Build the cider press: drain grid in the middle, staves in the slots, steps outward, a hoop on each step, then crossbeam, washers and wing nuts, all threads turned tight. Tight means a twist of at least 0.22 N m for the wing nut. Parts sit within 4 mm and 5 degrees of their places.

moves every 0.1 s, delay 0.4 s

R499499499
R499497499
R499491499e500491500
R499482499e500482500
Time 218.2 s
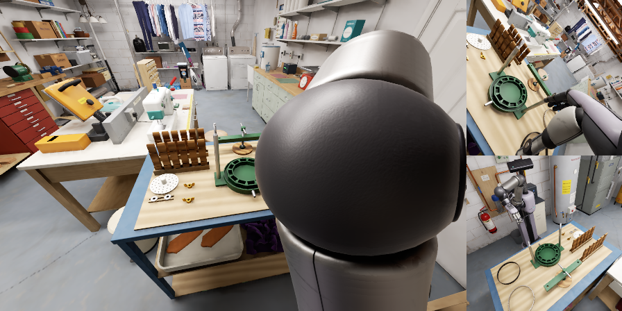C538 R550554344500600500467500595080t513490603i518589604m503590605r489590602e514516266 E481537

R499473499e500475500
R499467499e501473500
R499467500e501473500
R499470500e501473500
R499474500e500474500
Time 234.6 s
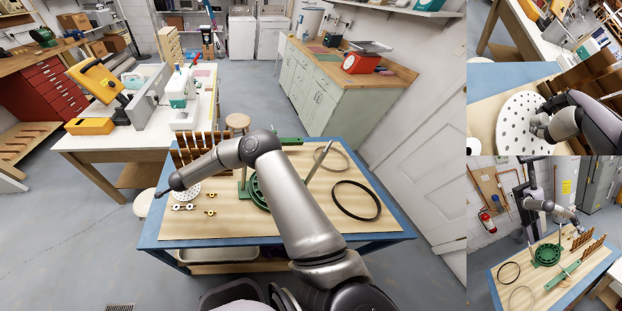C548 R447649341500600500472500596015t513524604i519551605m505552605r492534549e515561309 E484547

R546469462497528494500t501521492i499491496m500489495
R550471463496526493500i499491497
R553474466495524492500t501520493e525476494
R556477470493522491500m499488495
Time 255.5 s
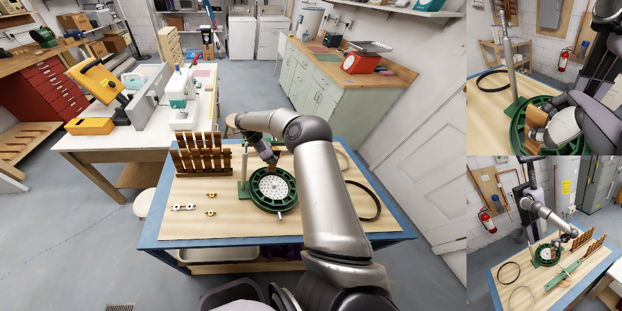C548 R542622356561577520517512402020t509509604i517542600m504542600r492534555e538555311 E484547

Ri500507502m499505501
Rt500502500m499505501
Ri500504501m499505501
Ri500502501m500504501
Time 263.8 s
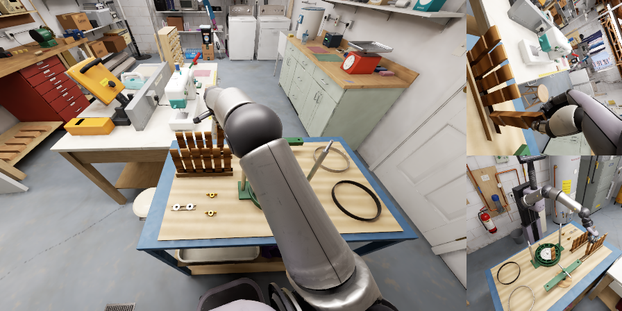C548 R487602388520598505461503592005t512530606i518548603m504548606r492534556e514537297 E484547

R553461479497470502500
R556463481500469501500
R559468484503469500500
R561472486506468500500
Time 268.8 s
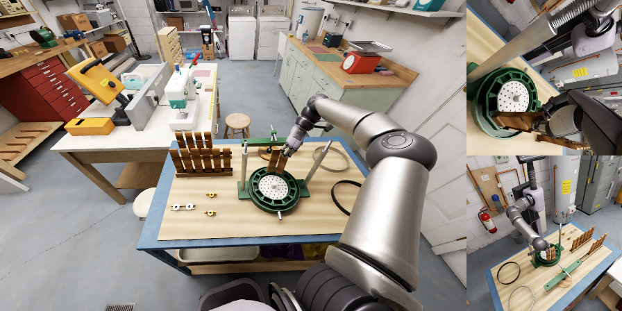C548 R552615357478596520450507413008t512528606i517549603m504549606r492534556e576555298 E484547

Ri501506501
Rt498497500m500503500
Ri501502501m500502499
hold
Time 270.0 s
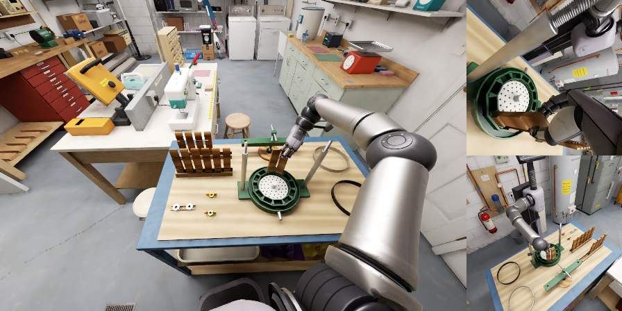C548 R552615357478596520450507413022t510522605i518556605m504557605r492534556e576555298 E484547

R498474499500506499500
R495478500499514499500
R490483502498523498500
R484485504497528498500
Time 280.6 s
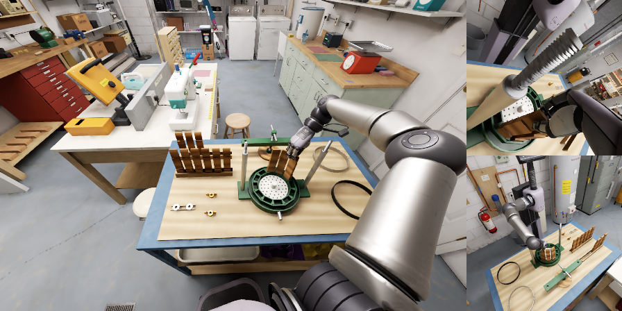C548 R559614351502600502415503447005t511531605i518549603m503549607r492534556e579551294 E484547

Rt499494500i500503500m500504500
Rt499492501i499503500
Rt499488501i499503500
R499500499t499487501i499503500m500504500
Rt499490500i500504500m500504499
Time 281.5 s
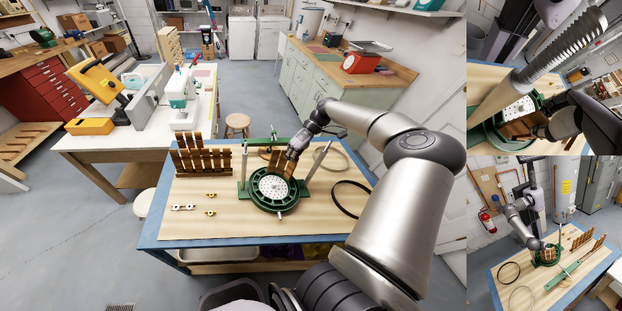C548 R559615351502600502415503447024t510517606i517553603m503555606r492534556e579551294 E484547

Rt499496499i500500501
hold
hold
hold
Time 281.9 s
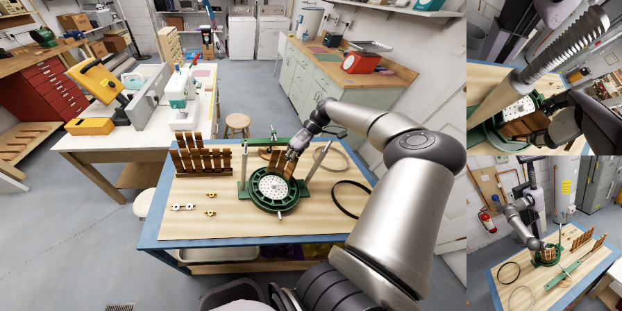C548 R559615351502600502415503447034t509510605i518556604m503557605r492534556e579551294 E484547

hold
R499490499
R499480499
R499468499
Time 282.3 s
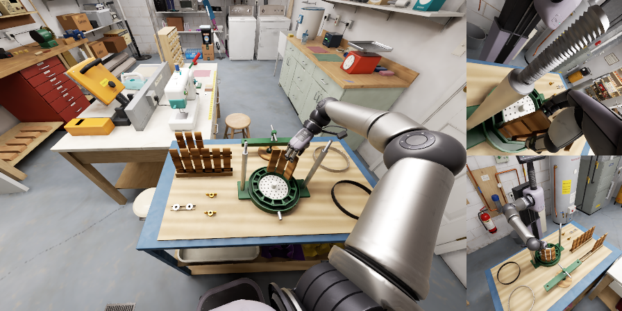C548 R559615351502600502415503447037t508507604i518556605m503557606r492534556e579551294 E484547

R499462499
R499462499
R499468499
R499479499
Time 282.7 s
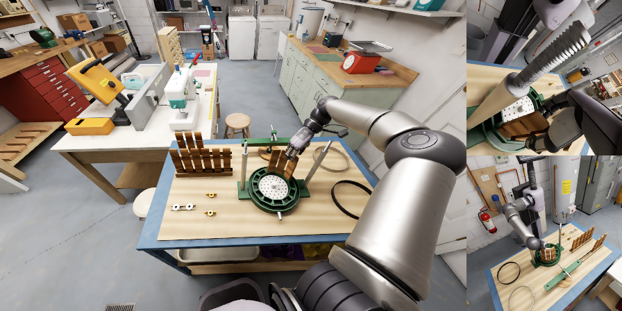C548 R558611351502600502415503448037t508507604i518556605m503557606r492534556e579549293 E484547

hold
hold
hold
hold
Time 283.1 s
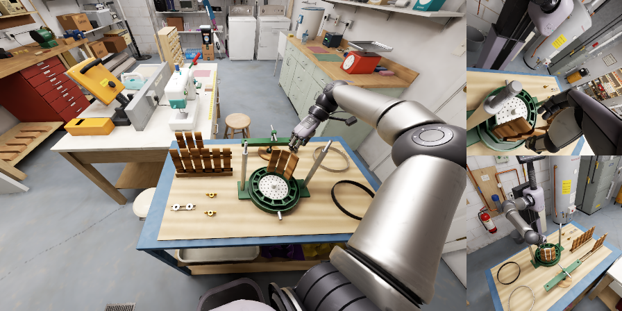C548 R559599351502600503415503447037t508507604i518556605m503557606r492534556e578546292 E484547

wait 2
B500501500
B502507495
B505519486
B510533476
B514546468
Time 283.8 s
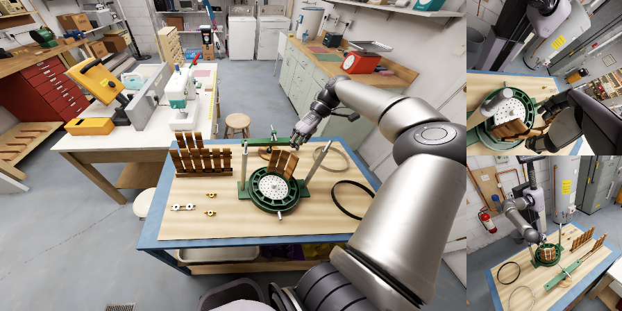C548 R559598351502600502415503447037t508507604i518556605m503557606r492534556e577546292 E484547

B517555462
B519560458
B519561457
B519558458
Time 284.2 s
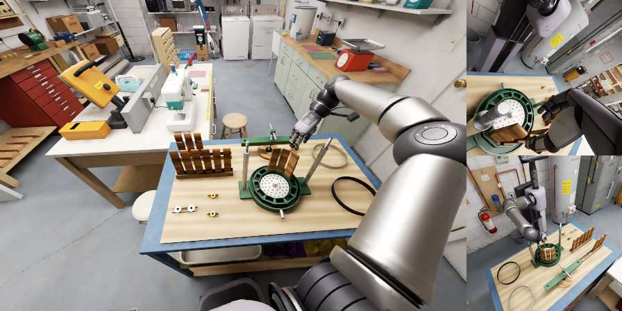C548 R558598351501600502415502447037t508507604i518556605m503557606r492534556e576545292 E484547

B516552462
B514543469
B509531478
B505517487
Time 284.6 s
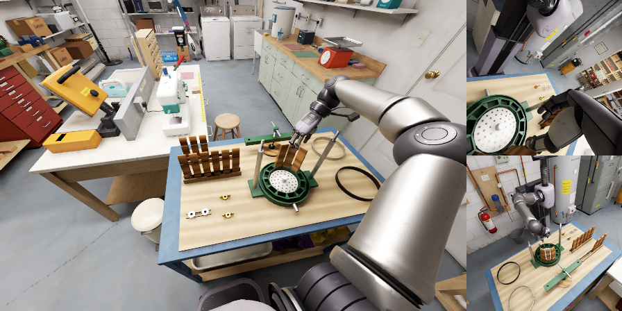C548 R559598351502600503415503447037t508507604i518556605m503557605r492534556e578546292 E484547

hold
hold
hold
hold
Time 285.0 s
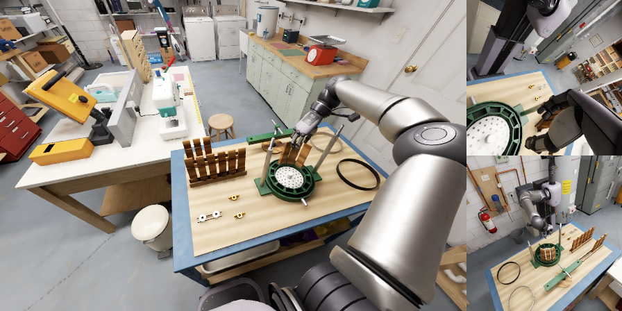C548 R559598351502600502415503448037t508507604i518556605m503557606r492534556e579546292 E484547

hold
R491496501503507498500
R485494503505514496500
R476491506508522494500
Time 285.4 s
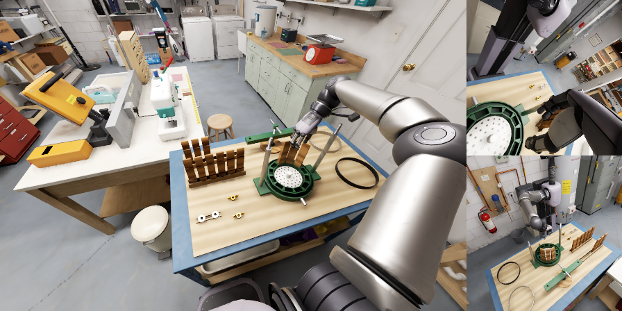C548 R558598351501600502415502447037t508507604i518556605m503557606r492534556e577546292 E484547

R466488507509526492500
R457487509510529490500
R450488509510530489500
R443489509511529489500
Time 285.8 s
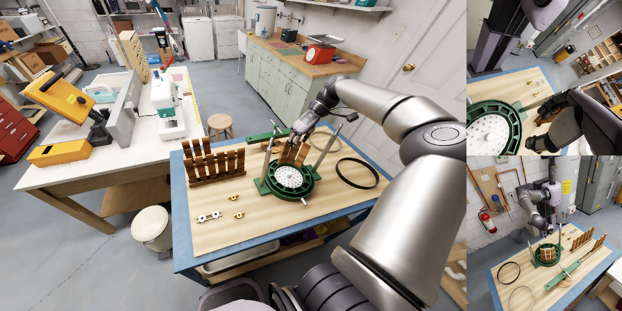C548 R555597352506600507409508459037t508507604i518556605m503557606r492534556e578543289 E484547

R438490509512527489500
R433491507512524490500
R431494505511522492500
R430499502509522495500
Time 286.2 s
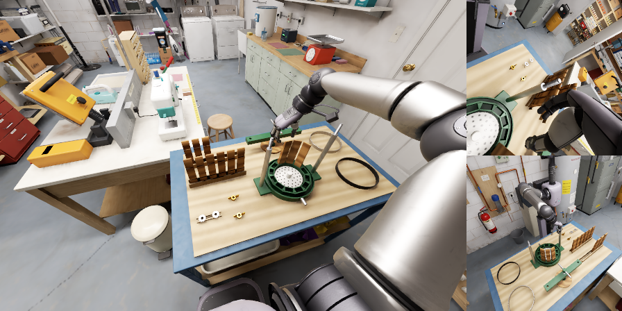C548 R539593356523597513403523495037t508507604i518556605m503557605r492534556e573532284 E484547

R431504500507523497500
R432510497504524500500
R433515496501526502500
R435519495498528505500
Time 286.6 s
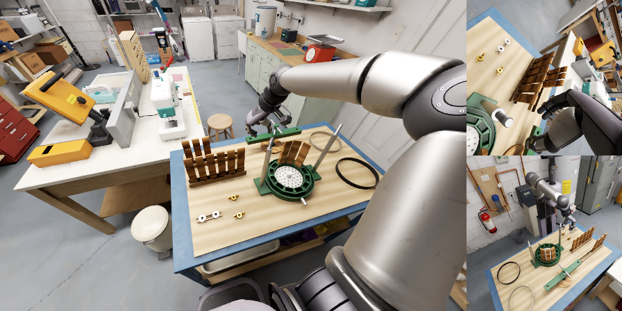C548 R517590358537591517409533525037t508507604i518556605m503557606r492534556e553520284 E484547

R436521495496530507500
R438523495495530509500
R440524494495531510500
R443526493495531511500
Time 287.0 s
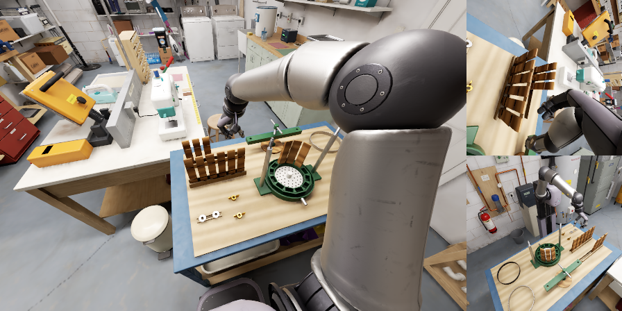C548 R494595357541591507421531552037t508507604i518556605m503557606r492534556e528518284 E484547

R445526493496531512500e463523504
R449526493497530512500e473523507
R454525494498528512500e481522509
R467524495498522509500e487518508
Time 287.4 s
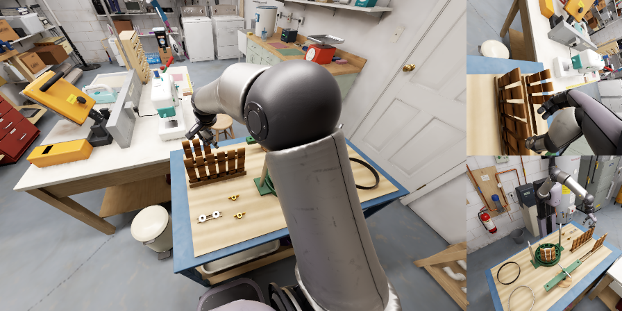C548 R473604355530595488442528576037t508507604i518556605m503557606r492534556e510525285 E484547

R480522497499515506500e492514508
R491521498500508503500e497511508
R497521499e501510509
R500515499
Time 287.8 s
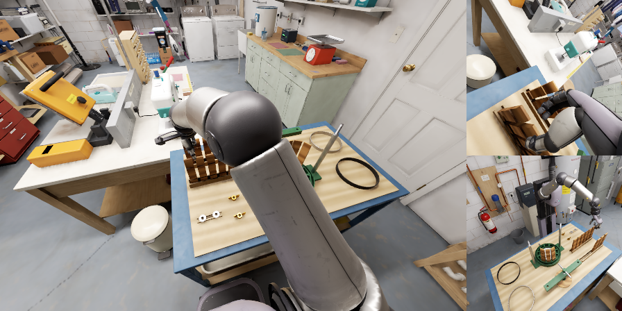C548 R456613352511597477467525591037t508507604i518556605m503557606r492534556e501533287 E484547

hold
R500501499500500500500
hold
hold
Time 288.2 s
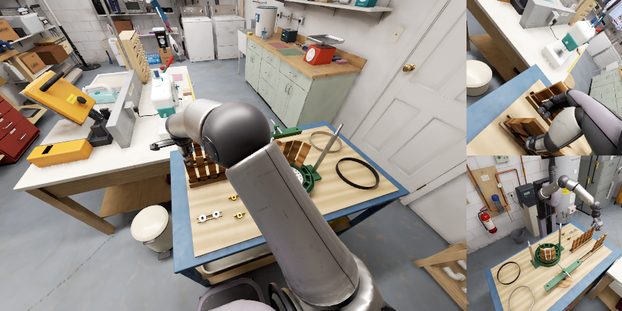C548 R454620352507597477473524593037t508507604i518556605m503557606r492534556e501537290 E484547

hold
hold
R501499499
R502500499
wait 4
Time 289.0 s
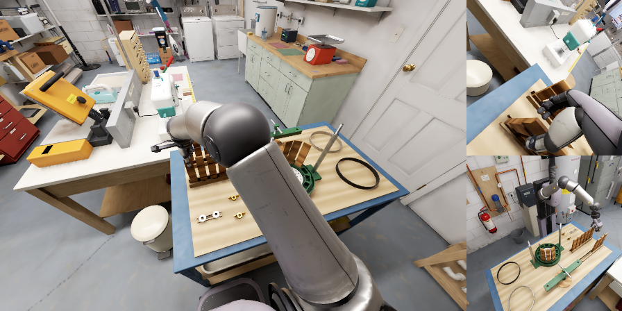C548 R454621352507597476473525593037t508507604i518556605m503557606r492534556e501537290 E484547

Rt502514500i501497500m500496501
Ri501493498m501493497
Rt502513500i500493498
Rt501508500i500493498m500493497
Ri499493498m500493497
Ri499493498m500494497
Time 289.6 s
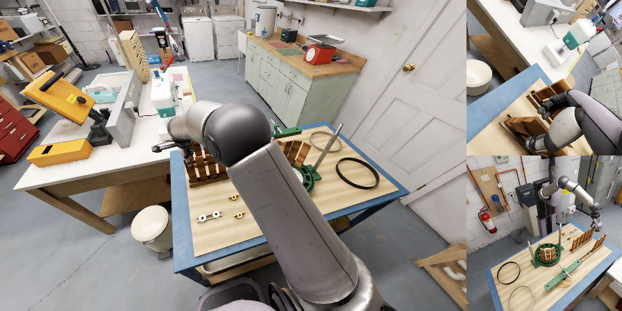C548 R454621352507597476473525593030t509512605i518555605m503555606r492534556e501537290 E484547

Ri499493497m501494496
Ri499493497m501494496
Rt501501499i500493497m500494497
Rt501503499i500494497m500495497
